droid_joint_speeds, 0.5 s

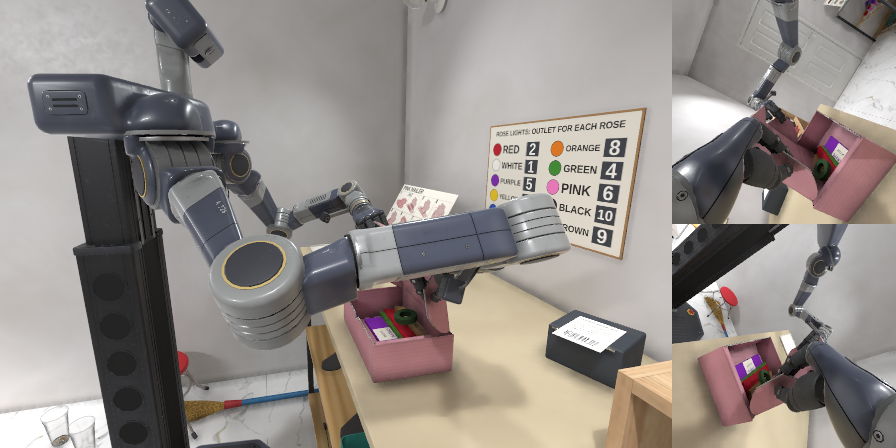R joints 53 70 -67 58 121 -105 -119, 495 -255 172, 19 47 -86, -56 77 30, 0, tips 15 40 124, 24 52 124, 10 54 126, -10 40 64, -21 39 57. L joints 48 47 -70 98 99 -62 -77, 464 10 170, 32 -52 -79, 21 86 -47, 0, tips 13 -38 124, 20 -50 125, 6 -54 125, -10 -40 62, -21 -40 55. Torso joints 565. Base. Camera 275 -779 414, 11 97 -21, 99 -11 -2

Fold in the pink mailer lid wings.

[0.04, -0.07, 0.03, 0.03, 0.03, 0.04, 0.06, 1.00, 0.000, 0.000, 0.000, 0.000, 0.000, 0.000, 0.000, 0.000, 0.000, 0.000, 0.000, -0.007, -0.001, 0.003, -0.007, 0.02, -0.06, -0.01, 0.02, -0.02, 0.05, 0.01, 0.99, 0.000, 0.000, 0.000, 0.000, 0.000, 0.000, 0.000, 0.000, 0.000, 0.000, -0.002, -0.009, -0.001, -0.001, -0.004, 0.000, 0.000, 0.000, 0.000]
